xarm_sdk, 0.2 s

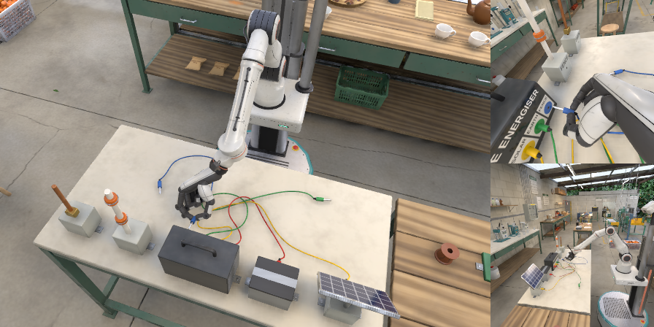R 793 -92 907, 69 21 -70, 2 -96 -27, 0, tips 26 50 154, 26 80 157, 9 64 88, -15 61 79, -31 59 72. Base. Camera 1320 202 1985, -60 -14 -79, -26 97 3
arm.set_servo_cartesian([793.4, -91.9, 907.4, -159.1, -41.9, -13.2])
arm.set_gripper_position(2)
arm.move_thumb(25.5, 50.5, 154.3)
arm.move_index(25.9, 80.0, 156.6)
arm.move_middle(9.2, 64.3, 88.2)
arm.move_ring(-14.7, 61.2, 79.2)
arm.move_little(-31.2, 59.2, 72.2)
base.move(0.0, 0.0, 0.0)

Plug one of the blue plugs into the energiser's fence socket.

arm.set_servo_cartesian([796.7, -93.5, 903.9, -160.8, -36.3, -12.1])
arm.set_gripper_position(0)
arm.move_thumb(26.8, 57.2, 151.4)
arm.move_index(27.1, 73.6, 153.4)
arm.move_middle(9.2, 64.4, 88.1)
arm.move_ring(-14.2, 61.8, 79.3)
arm.move_little(-30.4, 59.1, 72.4)
base.move(0.3, 0.0, 0.0)
